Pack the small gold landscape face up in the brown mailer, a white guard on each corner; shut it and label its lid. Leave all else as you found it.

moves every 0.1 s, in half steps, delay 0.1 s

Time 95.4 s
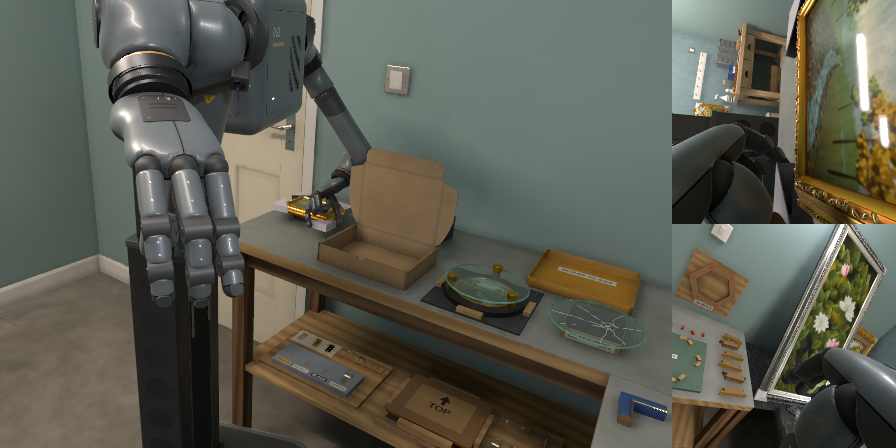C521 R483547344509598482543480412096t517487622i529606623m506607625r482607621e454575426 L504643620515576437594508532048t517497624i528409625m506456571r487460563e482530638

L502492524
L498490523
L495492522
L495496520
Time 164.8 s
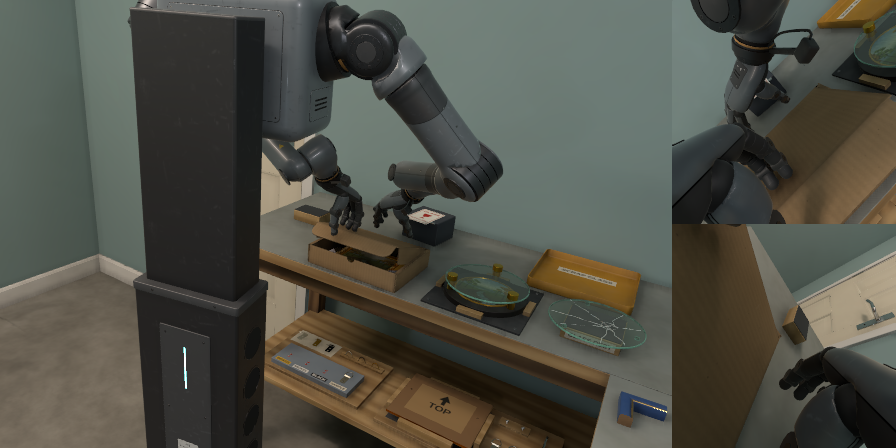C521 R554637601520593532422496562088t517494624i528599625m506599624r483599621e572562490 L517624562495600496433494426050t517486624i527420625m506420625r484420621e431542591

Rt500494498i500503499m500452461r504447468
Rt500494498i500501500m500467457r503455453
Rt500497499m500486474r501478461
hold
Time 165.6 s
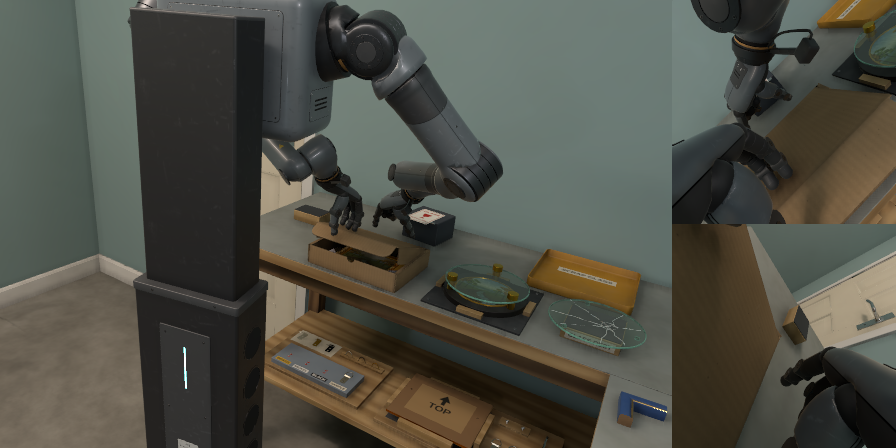C521 R554637601520593532422496562070t517487622i529603624m506544576r487539570e572562490 L517624562495600496433494426050t517486624i527420625m506420625r484420621e431542591

hold
hold
hold
hold
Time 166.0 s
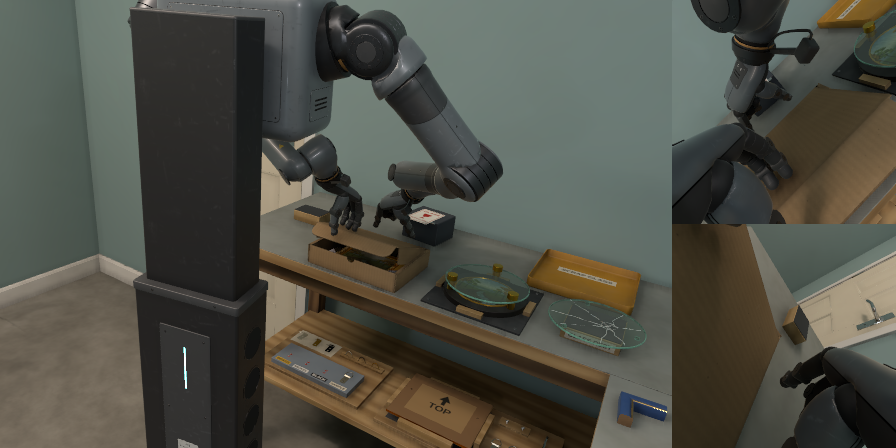C521 R554637601520593532422496562069t517487622i529602625m506544575r487540567e572562490 L517624562495600496433494426050t517486624i527420625m506420625r484420621e431542591

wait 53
R500516498
R497530495
R494532491
R493524489
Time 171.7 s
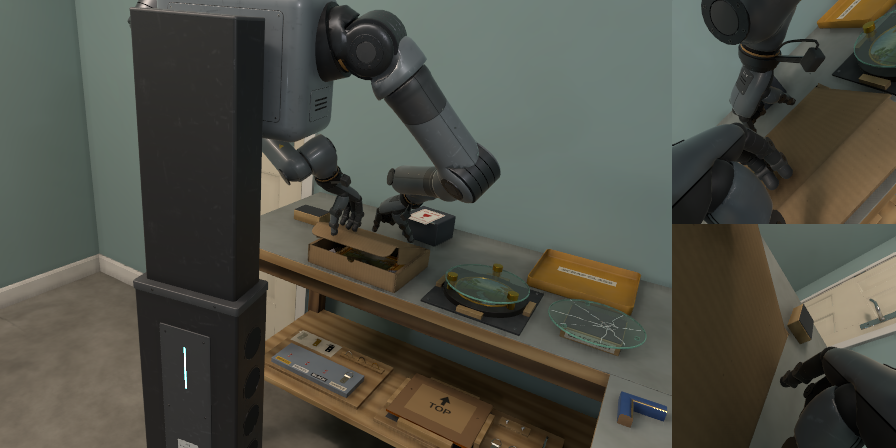C521 R554641600520593532422496562069t517487622i529602625m506544575r487540567e571563491 L517624562495600496433494426050t517486624i527420625m506420625r484420621e431542591

R496512491 L498502499506500492500
R499504496 L495504497513500484500e489510497
Rt500501501 L493506498517500477500
Rt501501501 L493510498520502472500
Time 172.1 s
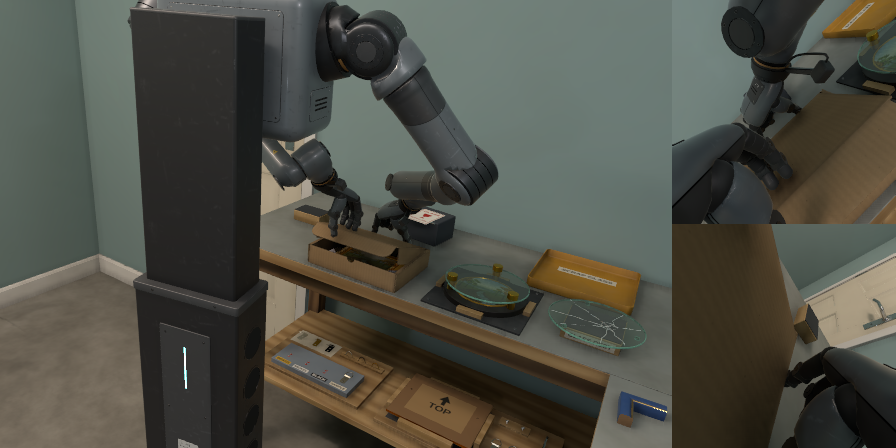C521 R553644599520593532422496562069t516488622i529602625m506544575r487540567e570564490 L516624562503600502433504426050t517486624i527420625m506420625r484420621e430543591

Rt501501500 L494512500521502470500e486524487
Rt501500500 L496512501523502469500
L499512504522504472500
Rt501499500 L502514508522506472500
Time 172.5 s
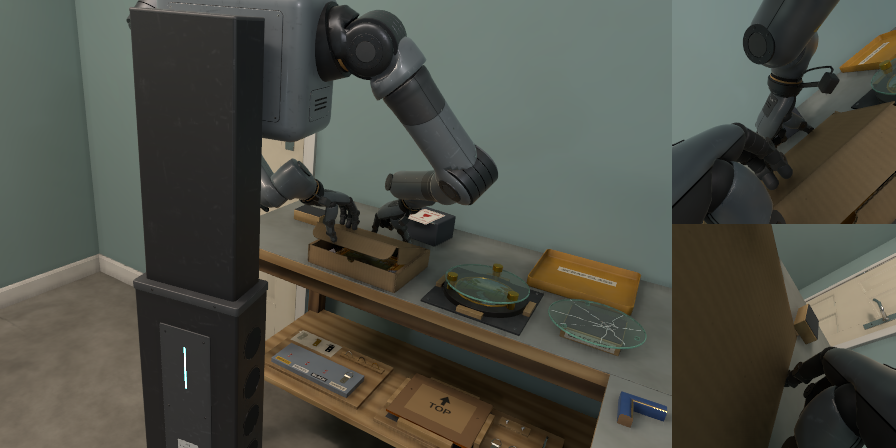C521 R553644599520593532422496562068t517488622i529602625m506544575r487540567e570564490 L516626562525595518436530430050t517487624i527420625m506420625r484420621e426548588

Rt501501500 L505514513517504477500t500499499
Rt501500500 L508512516512504482500
L511510520e510500498
Rt502501501i501504499 L514512521t500495500e511496501
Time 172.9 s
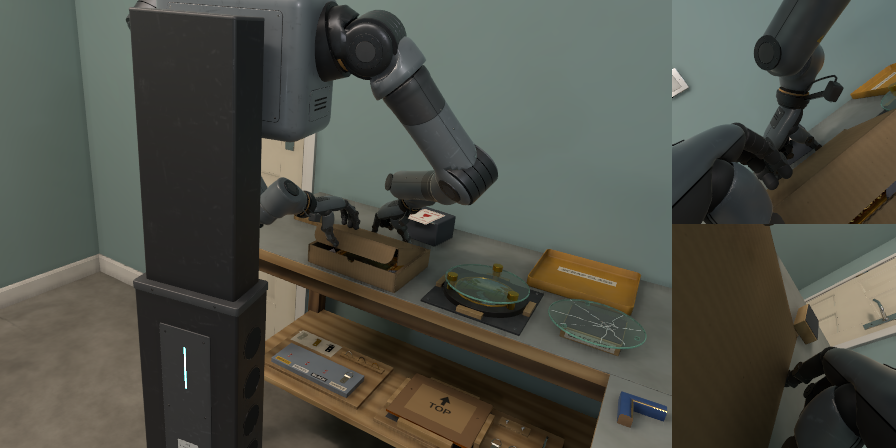C521 R553644599520593532422496562068t517488622i529602625m506544575r487540567e570564490 L518628564540588527439547436053t517490623i527420625m506420625r484420621e425552586

Ri501505498 L514514521497498505500
Rt502500500 L513516519494496508500t500493500
Ri500504499 L510518516496496507500t500492500
L508520515498498507500t500490500
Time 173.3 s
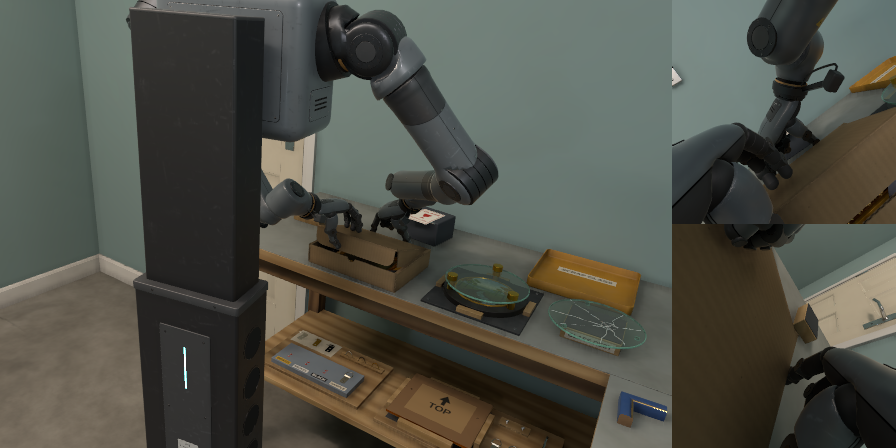C521 R553644599521593532422496562070t517489622i529605623m506544575r487540567e570564490 L520631567537590524438543434055t516491623i527420625m506420625r484420621e427551586

L507518511496498507500
Rt502501500 L504516507492496510500t500489500
Rt502500500i500501500 L503514503488496518500t500492500i500501500r500502500
L502512501484496525500t501489500i500504500m500503500r501506500e515486509
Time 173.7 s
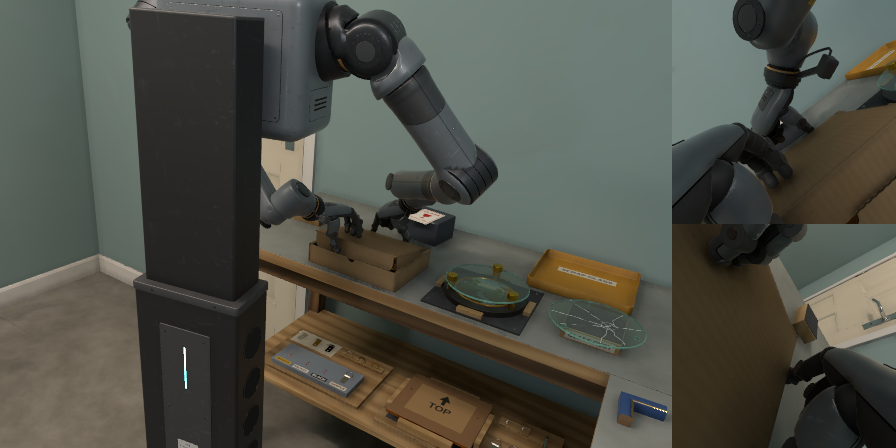C521 R553644599520593532422496562070t517489622i529606623m506544575r487540567e570564490 L520635567530593521436536432055t516491624i527420625m506419624r484420621e428552585

Rt502498499 L500510502483496523500t501490500
Ri500501500 L500508500486496518500
L498504499i500503499
Rt502499500 Lt500490499i500504499m500505500
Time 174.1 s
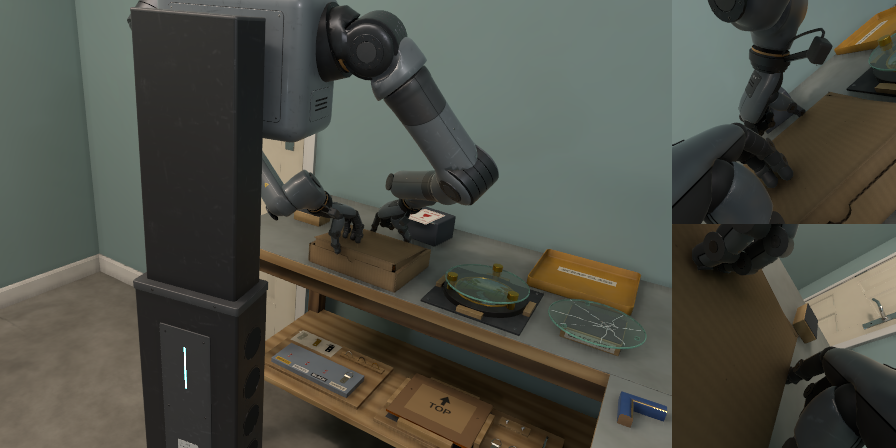C521 R553644599520593532422496562070t517489622i529606623m506544575r487540567e570564490 L520636567516598513434520428052t517489624i526422625m506418624r485426621e430550586

Lt500490499m500506500r500501500
Rt502501500i500501500 Lt501489499i500505500m500507500
Rt503502501 Li500504500r500502500
Rt503503501 Lm500507499
Lt500492499i500502500m500506499
Rt502503501 L499506502497500503500t500494499i500501500
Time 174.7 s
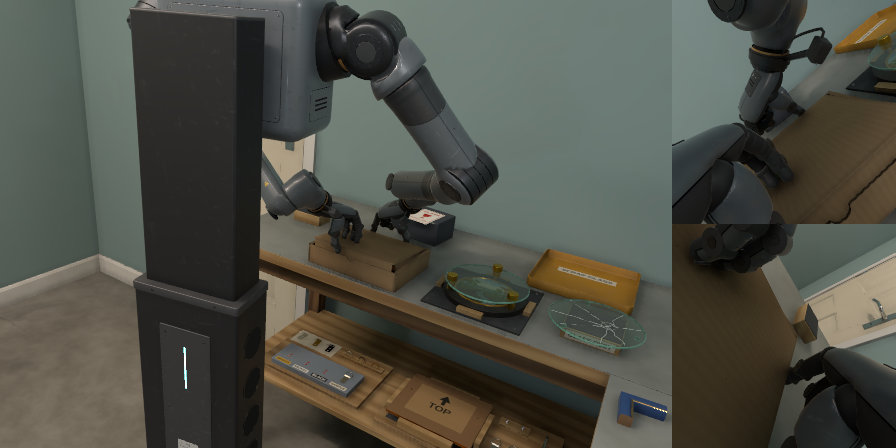C521 R553644599520593532422496562068t518490622i529606624m506544575r487540567e570564490 L519636567516598513434520428049t517487624i526424625m506419625r485428621e430550587

Rt502503501 Lt500496500m500504500
Lt500497500i500499500
Lt500497500
Rt502503501i500499500 Lt500498500
Lm500503500
Ri500499501
Ri500499501
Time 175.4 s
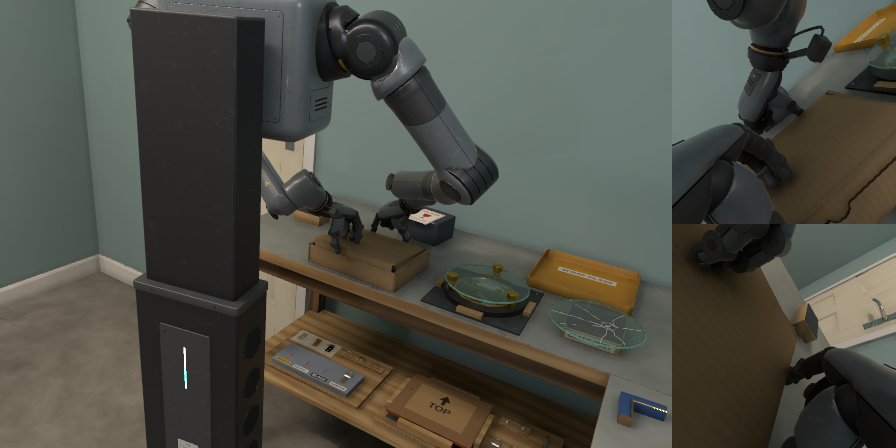C521 R553644599520593532422496562066t518492623i529604624m506544575r487540567e570564490 L519636567516598512434520428050t517488624i526423625m506419624r485428621e430550587

Rt502503501i500498501 Lt500498500
Rt501503501i500499500
hold
Li500499500
Ri500503499
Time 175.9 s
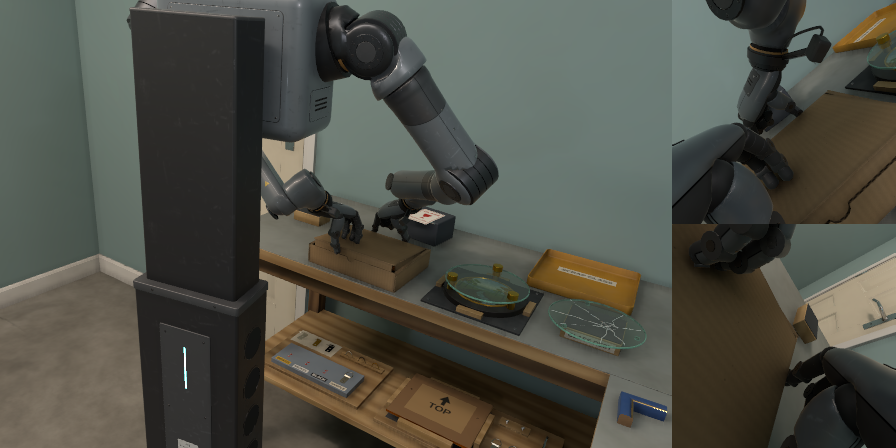C521 R553644599520593532422496562064t518493623i529603625m506544575r487540567e570564490 L519636567516598512434519428050t517488624i526423625m506419624r485428621e430550587

hold
Ri501505498
hold
hold
Ri501505498
hold
hold
Ri501505498
hold
hold
Ri501505498
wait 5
Rt502501500
hold
Ri500503499
hold
Ri500502499
hold
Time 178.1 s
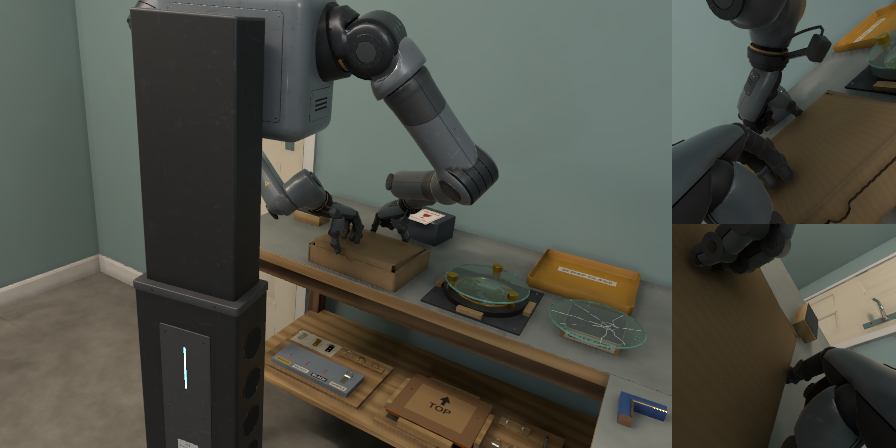C521 R553644599520593532422496562064t518495623i529607623m506544575r487540567e570564490 L519636567516598512434519428051t517488624i526422625m506420624r485428621e430550587

Ri500501500
Ri500499500
hold
Ri500499500
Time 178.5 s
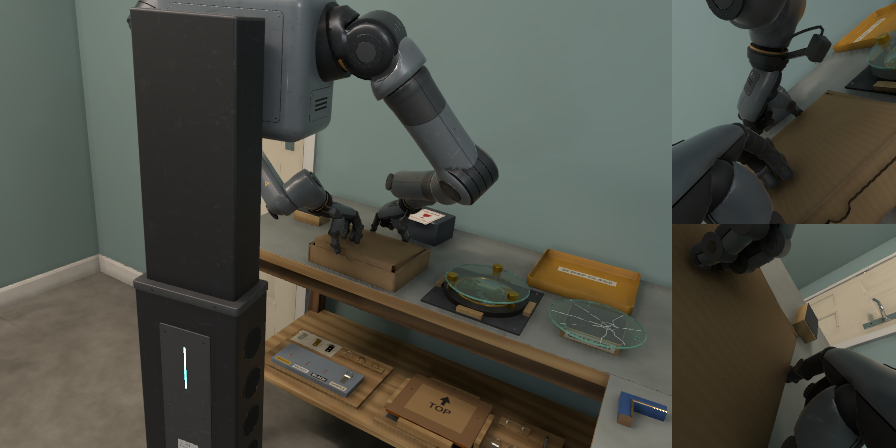C521 R553644599520593532422496562065t518495623i529607623m506544575r487540567e570564490 L519636567516598512434519428051t517488624i526422625m506420624r485428621e430550587

hold
hold
Ri500504499
hold
Ri500504498
